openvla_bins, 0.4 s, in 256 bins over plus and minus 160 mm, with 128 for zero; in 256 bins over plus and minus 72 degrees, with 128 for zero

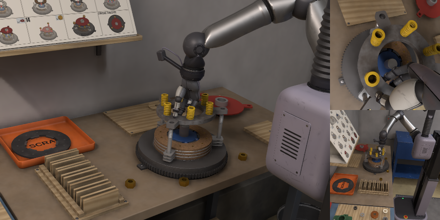R 30 17 1226, -43 89 -12, 37 30 88, 16, tips 13 35 101, 18 65 105, -1 61 105, -8 37 47. Base. Camera 676, 8 -91 -41

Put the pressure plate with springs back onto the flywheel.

128 128 128 130 128 128 2 128 132 123 128 127 128 128 127 128 128 128 128 128 128 128
